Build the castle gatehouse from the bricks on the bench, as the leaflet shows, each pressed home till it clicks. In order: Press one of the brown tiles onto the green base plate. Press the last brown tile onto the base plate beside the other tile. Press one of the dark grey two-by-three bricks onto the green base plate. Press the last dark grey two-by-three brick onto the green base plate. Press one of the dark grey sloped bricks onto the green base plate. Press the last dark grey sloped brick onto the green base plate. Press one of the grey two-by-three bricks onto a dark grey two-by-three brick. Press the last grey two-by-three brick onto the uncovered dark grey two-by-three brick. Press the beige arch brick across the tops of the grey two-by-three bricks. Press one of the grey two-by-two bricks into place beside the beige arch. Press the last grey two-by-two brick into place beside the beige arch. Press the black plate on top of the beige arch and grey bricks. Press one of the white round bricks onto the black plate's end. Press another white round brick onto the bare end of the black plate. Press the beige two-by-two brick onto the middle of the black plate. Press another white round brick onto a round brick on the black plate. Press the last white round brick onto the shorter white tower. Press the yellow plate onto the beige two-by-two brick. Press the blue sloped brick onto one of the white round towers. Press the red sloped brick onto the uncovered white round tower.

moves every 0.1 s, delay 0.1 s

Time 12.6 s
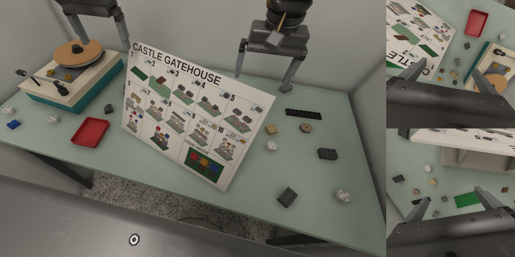C555 R544576343500600500403500524110e571480287 L443565365500600500403500524110e402488317

hold
R500496500500503500500 L503499498500503500500
R500491500500506500500 L508497496500507500500
R500480500500513500500 L517493491500514500500
R501470499500521500500 L526488486500522500500
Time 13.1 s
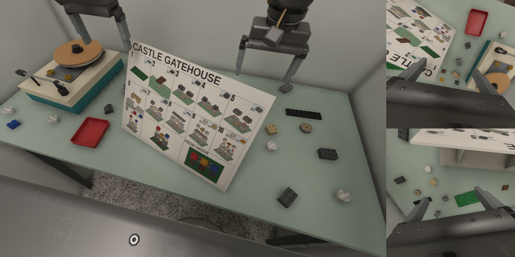C555 R544573343500600500405500532110e571479285 L446564363500600500406500533110e403487317

R501461499500527500500 L533485482500528500500
R500458499500530500500 L536484480500531500500
R500458500500530500500 L537484479500532500500e523483492
R499460500500529500500 L537485480500532500500e524483491
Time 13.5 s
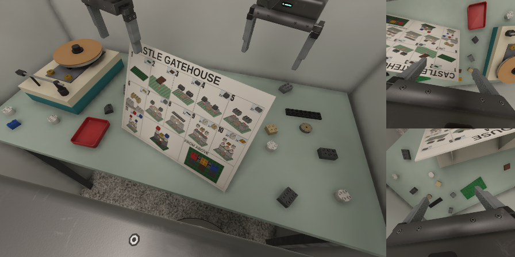C555 R544557343500600500425500566110e570474281 L459558356500600500426500568110e411481315

R500466500500524500500 L536485480500531500500e524484491
R500475500500518500500 L535485481500530500500e523486492
R500486500500510500500 L529488484499525500500e520489493
L521491489499518500500
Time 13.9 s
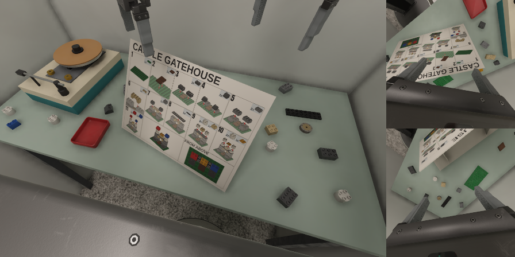C555 R544546343500600500444500583110e568472278 L472552349499600500458499591110e420475311

L512495494500510499500
L505498498500504499500
hold
hold
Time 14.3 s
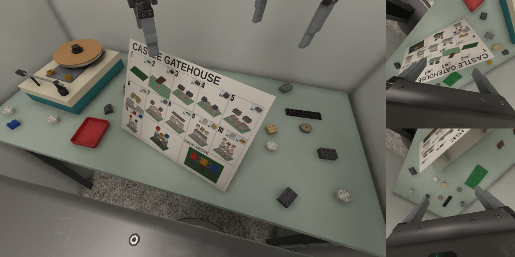C555 R544546343500600500445500583110e568472278 L475551347500600500467500594110e422474310

hold
R501499500 L500499500
R501495500e499495500 L500495500e501495500
R500487500e500487500 L500487500e501487500
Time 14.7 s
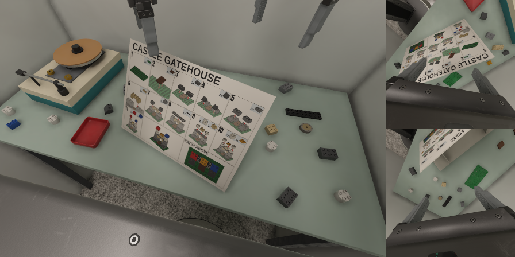C555 R544546343500600500444500583110e567472277 L475551347500600500467500594110e421474310

R500478499e499479500 L500479500e501479500
R500472499e498475499 L500472499e502475498
R500471499e497475498 L500471499e502474498
R500475500e498476499 L500474500e501476499
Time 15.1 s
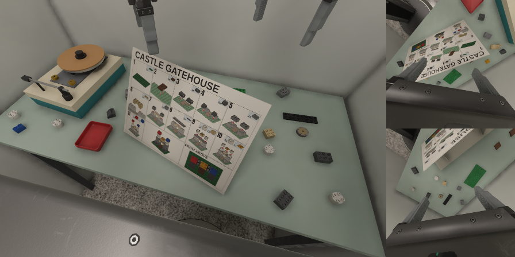C555 R544544343500600500444500583110e567471277 L475549347500600500467500594110e422474310

R500477500e500478500 L500478500e501478501
R500479501e500479501 L500480500e500479501
R500479501e500479501 L500479500e500478501
R500481500e501478501 L500480500e500479502
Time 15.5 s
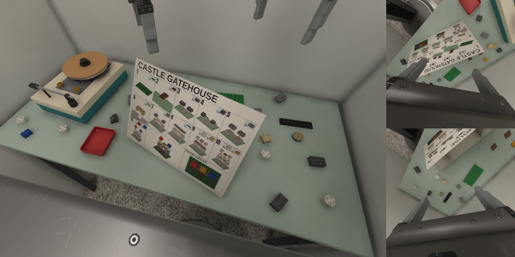C555 R544544343500600500444500583110e567471277 L475550347500600500467500594110e422474310

R500486499e503481502 L500486500e499482503
Re503490502 Le499491503
hold
L500500500
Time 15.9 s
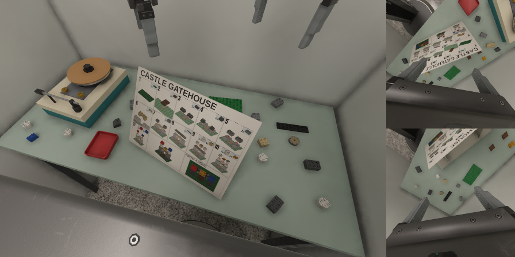C555 R544546343500600500444500583110e568472278 L475552347500600500467500594110e422475311

hold
hold
hold
B500500503
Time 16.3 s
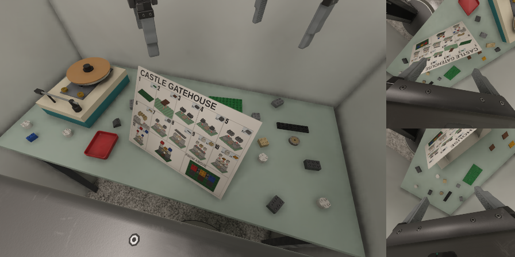C555 R544546343500600500444500583110e568472278 L475551347500600500467500594110e422474311

B500500509
B500500518
B500500527
R498499500 L498500500 B500500534
